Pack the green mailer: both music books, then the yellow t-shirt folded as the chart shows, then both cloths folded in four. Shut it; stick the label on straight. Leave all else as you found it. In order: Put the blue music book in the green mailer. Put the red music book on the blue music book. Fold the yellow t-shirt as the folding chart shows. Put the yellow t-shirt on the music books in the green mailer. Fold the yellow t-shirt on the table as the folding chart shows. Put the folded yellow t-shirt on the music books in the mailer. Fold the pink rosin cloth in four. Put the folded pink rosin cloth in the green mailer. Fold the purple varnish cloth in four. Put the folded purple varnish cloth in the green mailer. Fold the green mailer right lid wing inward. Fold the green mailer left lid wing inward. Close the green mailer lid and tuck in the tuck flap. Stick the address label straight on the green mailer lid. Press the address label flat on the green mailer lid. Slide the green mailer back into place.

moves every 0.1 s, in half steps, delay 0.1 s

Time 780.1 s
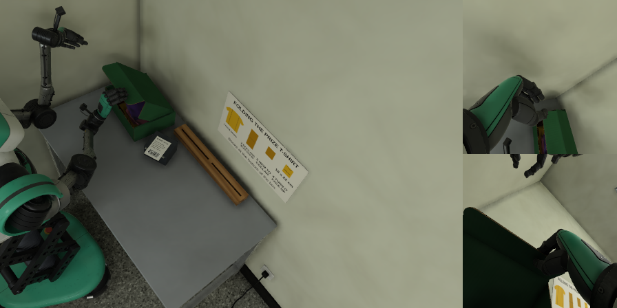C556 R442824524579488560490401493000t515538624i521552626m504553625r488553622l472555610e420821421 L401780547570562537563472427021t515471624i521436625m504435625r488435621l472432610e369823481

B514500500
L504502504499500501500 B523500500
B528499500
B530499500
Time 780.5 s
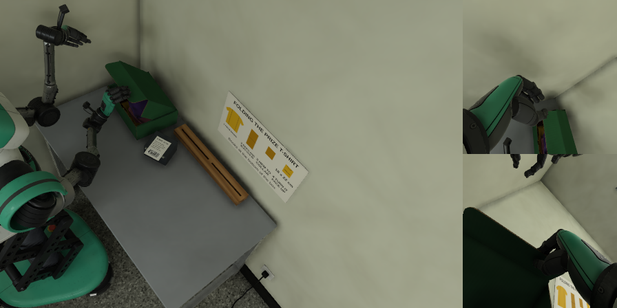C556 R447824530579488560490401493000t515538624i521552626m504553625r488553622l472555610e426821426 L406780552569562537563472427021t515471624i521436625m504435625r488435621l472432610e375823487

B526499500
B518500500
Rt501505499l503498499 B508500500
hold
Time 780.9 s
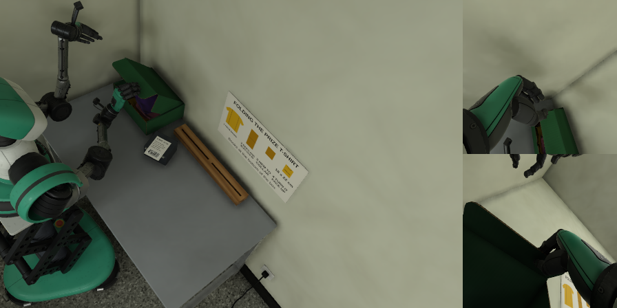C556 R454825535579488560490401493000t515539624i521552626m504554625r488553622l471555610e432821432 L413780558569562537563472428021t515471624i521436625m504435625r488435621l472432610e381822492

hold
Rl502499499
hold
hold
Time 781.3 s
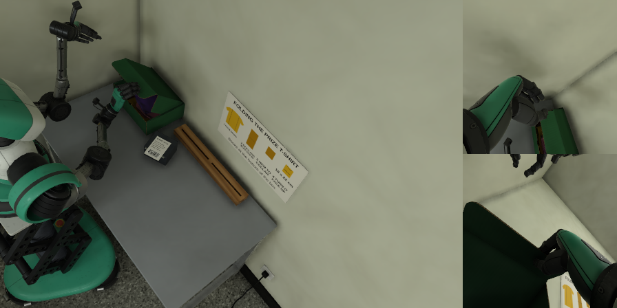C556 R454824535579488560490401493000t515538624i521552626m504554625r488553622l472556609e432821431 L413780558569562537563472427021t515471624i521436625m504435625r488435621l472432610e381822492

Rt502506498l501499500
hold
hold
Rm500500501
hold
